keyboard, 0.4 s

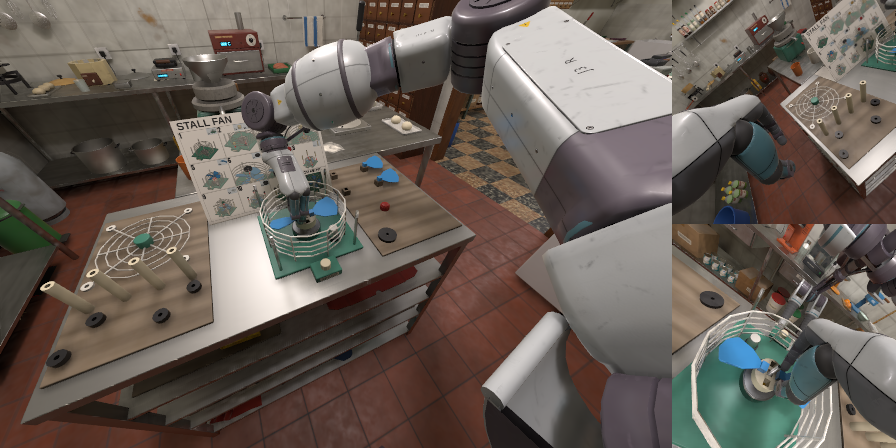R -106 410 452, -6 100 -3, 44 0 -90, 8, tips 22 38 153, 23 79 154, 9 54 92. L -620 213 68, 0 100 1, 19 1 -98, 18, tips 21 -31 153, 23 -84 155, 9 -54 93. Base. Head -33 45. Camera 496, 0 70 71, 100 0 0

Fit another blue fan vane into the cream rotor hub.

R> a5 r3 s1 z6
